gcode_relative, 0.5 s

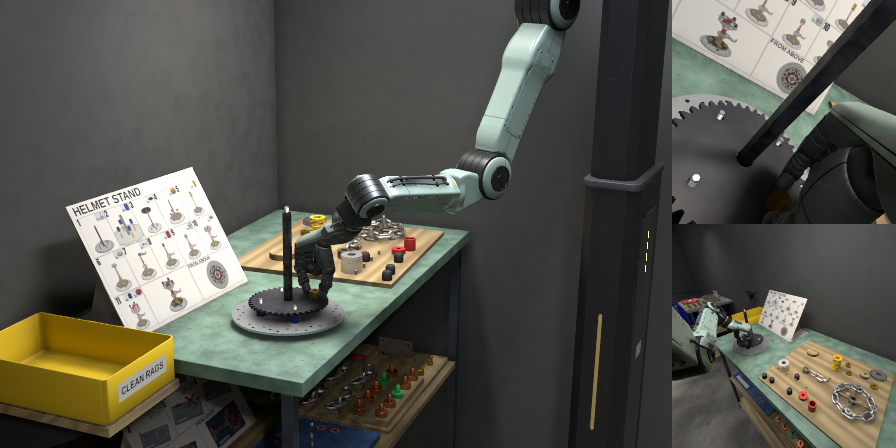R 402 479 65, 5 -2 -100, 96 -27 5, 12, tips 19 34 149, 20 78 150, 8 52 87, -13 49 77. Camera -607 2163 763, 48 -84 -27, -87 -49 0

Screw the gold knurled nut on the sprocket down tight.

G91 G1 X-0.2 Y-0.1 Z0.3 A0.1 B0.0 C0.2 S0.0
M100 (thumb) 3.8 34.1 -14.0
M100 (index) 6.5 -32.6 -14.6
M100 (middle) 0.0 -1.0 -4.2
M100 (ring) 0.0 0.0 -3.2
